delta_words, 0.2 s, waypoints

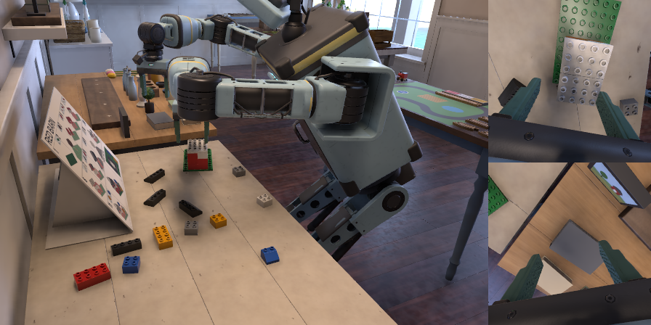R -312 382 1341, -1 100 -1, -98 0 19, 77. L -152 460 1103, -1 100 1, 100 1 5, 77. Base. Camera 561, 1 44 90, 100 -3 0

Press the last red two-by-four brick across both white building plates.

R right 0 tipaway 0 L left 6 down 2 near 53 cw 6 close 23
